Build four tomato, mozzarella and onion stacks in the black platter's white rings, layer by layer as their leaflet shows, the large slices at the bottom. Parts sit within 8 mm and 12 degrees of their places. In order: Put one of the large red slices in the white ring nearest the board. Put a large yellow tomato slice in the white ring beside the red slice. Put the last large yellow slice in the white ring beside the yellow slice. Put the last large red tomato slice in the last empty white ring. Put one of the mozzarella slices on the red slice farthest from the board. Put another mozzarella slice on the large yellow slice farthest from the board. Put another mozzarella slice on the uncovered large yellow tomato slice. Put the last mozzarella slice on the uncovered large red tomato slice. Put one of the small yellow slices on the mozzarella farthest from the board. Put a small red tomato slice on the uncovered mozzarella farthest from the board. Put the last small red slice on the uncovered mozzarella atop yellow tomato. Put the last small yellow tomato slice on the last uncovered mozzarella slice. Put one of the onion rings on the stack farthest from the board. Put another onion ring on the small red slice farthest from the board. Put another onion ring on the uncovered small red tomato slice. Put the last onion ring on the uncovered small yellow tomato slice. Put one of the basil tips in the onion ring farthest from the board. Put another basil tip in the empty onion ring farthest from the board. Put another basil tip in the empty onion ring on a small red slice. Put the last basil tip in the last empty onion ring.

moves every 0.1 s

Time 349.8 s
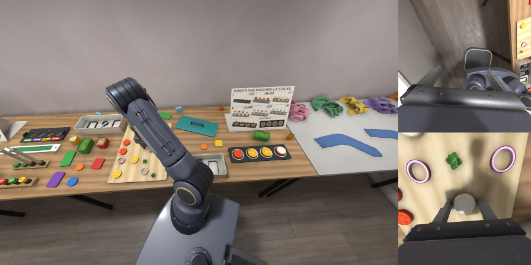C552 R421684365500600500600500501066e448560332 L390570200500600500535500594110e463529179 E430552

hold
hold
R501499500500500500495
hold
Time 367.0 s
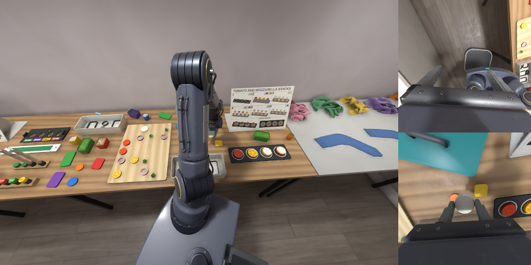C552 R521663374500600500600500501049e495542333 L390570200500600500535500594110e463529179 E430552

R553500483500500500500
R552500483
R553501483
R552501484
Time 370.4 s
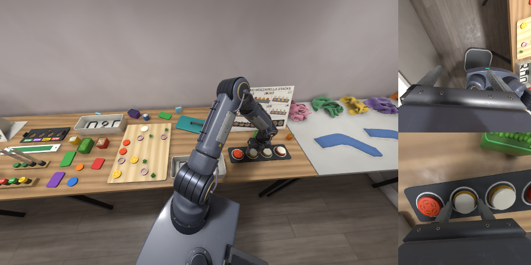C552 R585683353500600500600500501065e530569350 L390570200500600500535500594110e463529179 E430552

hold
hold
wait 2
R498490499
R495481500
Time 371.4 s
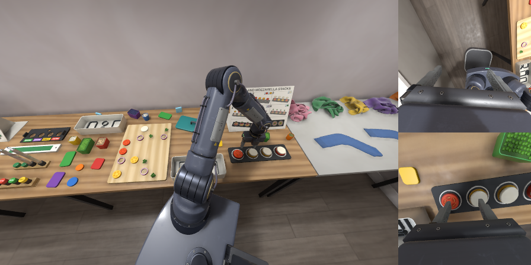C552 R571670357500600501600500501066e519557346 L390570200500600500535500594110e463529179 E430552

R448487513
R447489513
R447491513e471483488
R448493513e474486488
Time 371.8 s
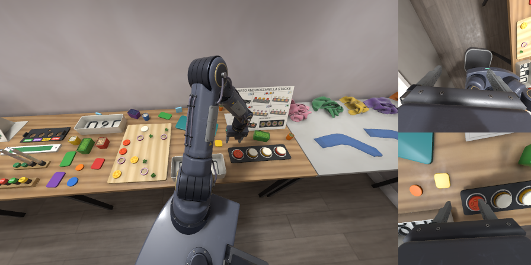C552 R549666363500600501600500501066e506548340 L390570200500600500535500594110e463529179 E430552

R448495513e479487487
R448495513e483489487
R447495514
R447496514
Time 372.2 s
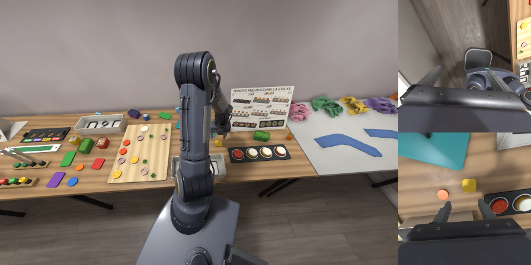C552 R527664370500600501600500501066e498543334 L390570200500600500535500594110e463529179 E430552

R448497513
R446498513
R448498513
R447498514
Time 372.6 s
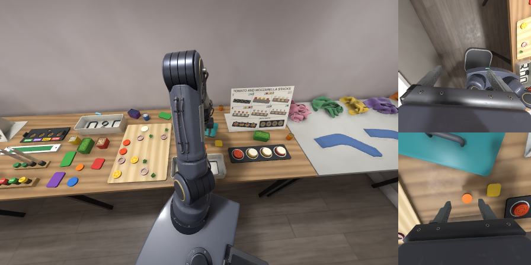C552 R503663376500600501600500501066e490541332 L390570200500600500535500594110e463529179 E430552

R447499513
R448499513
R447499513
R448500513
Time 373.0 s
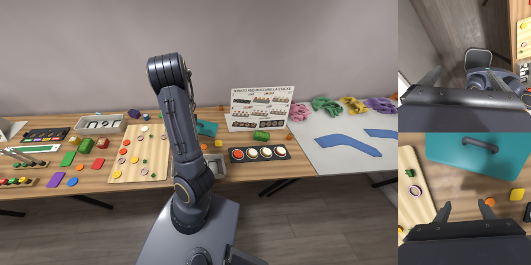C552 R484663382500600501600500501066e480543333 L390570200500600500535500594110e463529179 E430552

R448501514
R447501514
R447501514500500500500
R449501513
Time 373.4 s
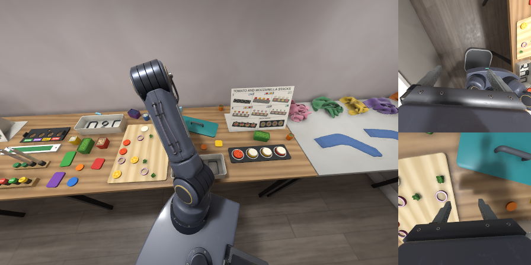C552 R458664389501600500600499501066e468549334 L390570200500600500535500594110e463529179 E430552

R449502513e469519502
R449503513e469521503
R448504513e471523504
R449504513e473525505
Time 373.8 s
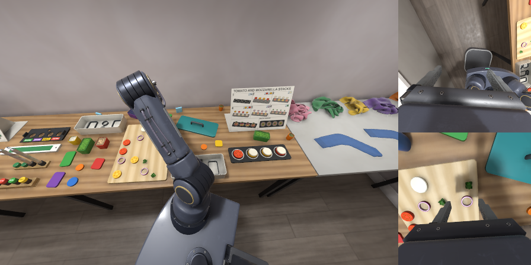C552 R435666395501600500600499501066e455557336 L390570200500600500535500594110e463529179 E430552

R448506513
R449507513
R449511514
R452514513
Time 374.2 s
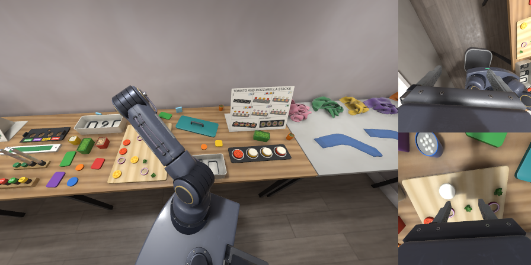C552 R413670402501600500600499501066e444571339 L390570200500600500535500594110e463529179 E430552

R461519510
R471522508
R484521504
R494517502
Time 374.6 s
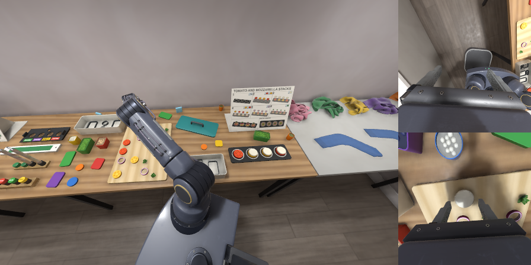C552 R402679404501600500600499501066e439587343 L390570200500600500535500594110e464529179 E430552

R499509500
hold
hold
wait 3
R502499500
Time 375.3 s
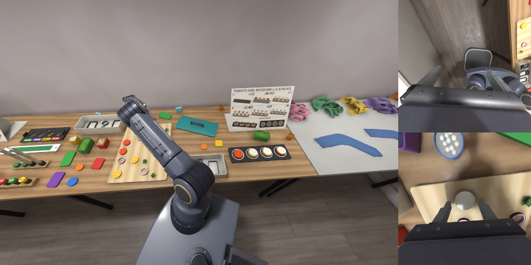C552 R402681405500600500600500501066e438588343 L390570200500600500535500594110e464529179 E430552

hold
hold
hold
R501504499
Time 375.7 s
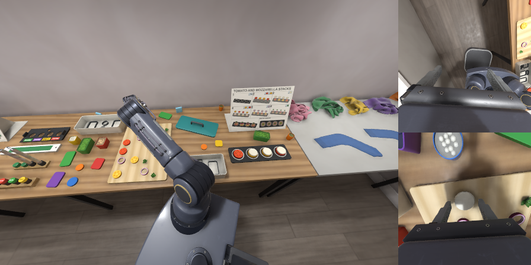C552 R402681405500600500600500501066e438588343 L390570200500600500535500594110e464529179 E430552

R502509499
R501509500
R500505500
R500502499
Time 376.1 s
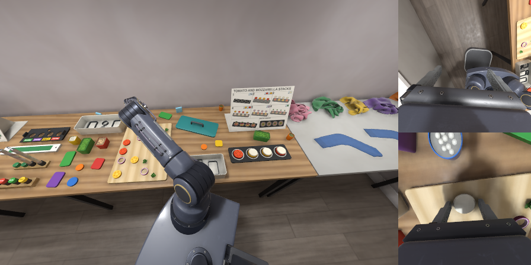C552 R403684405500600500600500501066e438591344 L390570200500600500535500594110e464529179 E430552

hold
hold
R501499499500500500495
hold
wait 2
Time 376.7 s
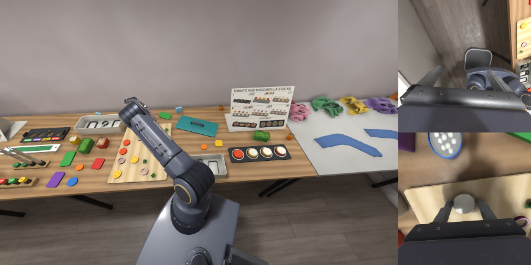C552 R403684405500600500600500501060e438591344 L390570200500600500535500594110e464529179 E430552

R500499499500500500495
hold
R501499499500500500495
hold
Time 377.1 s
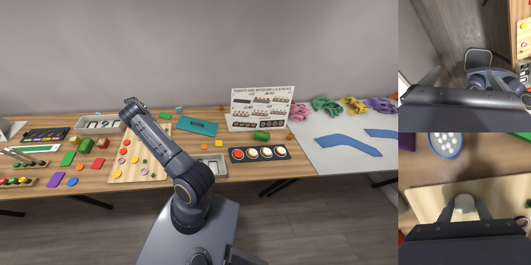C552 R403685405500600500600500501053e438591344 L390570200500600500535500594110e464529179 E430552

R501498499500500500495
hold
hold
hold
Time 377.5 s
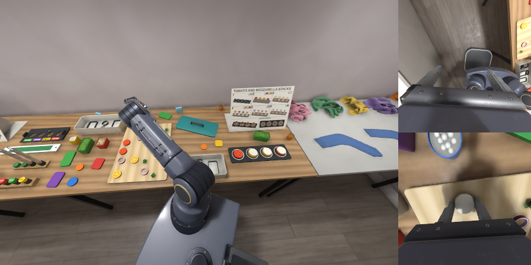C552 R403684405500600500600500501049e438591344 L390570200500600500535500594110e464529179 E430552

hold
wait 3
R502490499
R504480498
R514472496
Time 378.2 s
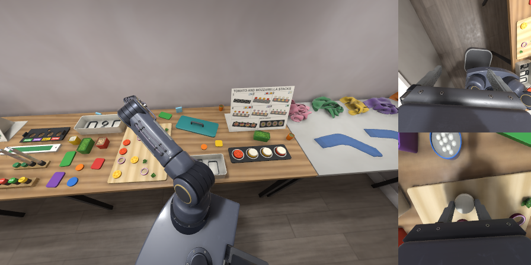C552 R403681404500600500600500501048e439587343 L390570200500600500535500594110e464529179 E430552

R526470494
R538473492
R547479490
R552484488
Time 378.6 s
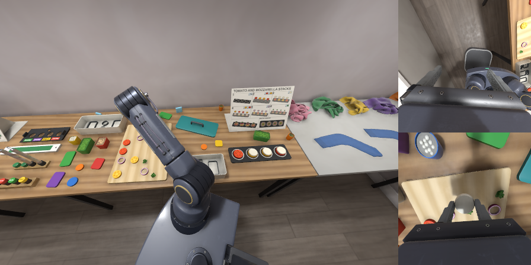C552 R418670401500600500600500501048e446571340 L390570200500600500535500594110e464529179 E430552

R554487487
R554490486
R553492487
R553493487
